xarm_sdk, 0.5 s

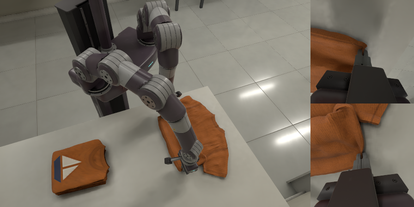R 531 -183 816, 1 0 -100, 82 -57 1, 5. L 287 -5 816, 0 0 -100, -82 57 0, 4. Base. Camera 583 -497 1732, -34 47 -82, 81 58 0
right.set_servo_cartesian([530.9, -183.4, 815.7, 179.6, -0.2, 55.3])
right.set_gripper_position(42)
left.set_servo_cartesian([287.3, -4.7, 815.6, -179.9, 0.0, -124.4])
left.set_gripper_position(33)
base.move(0.0, 0.0, 0.0)

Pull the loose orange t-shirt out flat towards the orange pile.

right.set_servo_cartesian([528.4, -191.4, 833.9, 179.7, -0.2, 55.2])
right.set_gripper_position(60)
left.set_servo_cartesian([281.7, -9.3, 834.2, -179.9, 0.2, -124.4])
left.set_gripper_position(56)
base.move(0.1, -0.1, 0.0)
